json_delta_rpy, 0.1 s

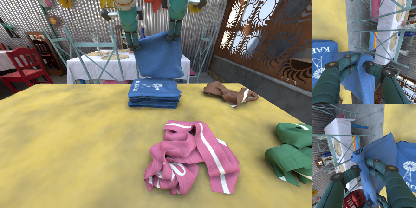R 702 -63 1049, 71 1 -71, -71 0 -71, 2, tips 0 -7 145, 12 10 146, -12 14 145. L 701 83 1019, 70 -1 -71, 71 -1 70, 0, tips 0 0 143, 12 -17 145, -12 -18 145. Base. Head 0 35. Camera 196 0 1058, 82 0 -57, 0 -100 0

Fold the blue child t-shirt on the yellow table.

{"right": {"grip": 0.00}}
